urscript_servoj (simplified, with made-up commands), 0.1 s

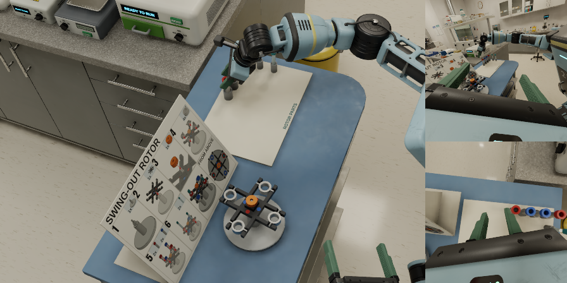R joints 122 56 -88 66 -105 72 18, 670 -528 1067, 49 -18 -85, -16 -98 12, 36. L joints 71 38 -13 120 115 -65 135, 425 116 1227, 6 -100 -7, -93 -3 -37, 110. Torso joints 427. Base. Camera 616 591 2296, 7 -59 -81, -99 4 -11
right: servoj([2.1369, 0.9838, -1.5325, 1.1541, -1.8399, 1.2653, 0.3164])
right: rq_move(171)
left: servoj([1.2395, 0.6637, -0.2244, 2.1010, 2.0019, -1.1297, 2.3644])
left: rq_move(0)
set_torso([0.427])
set_base([0.000, 0.000, 0.0000])

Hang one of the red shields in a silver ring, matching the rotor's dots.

right: servoj([2.1238, 0.9887, -1.5235, 1.0953, -1.8643, 1.2529, 0.4272])
left: servoj([1.2383, 0.6636, -0.2244, 2.1010, 2.0018, -1.1295, 2.3631])
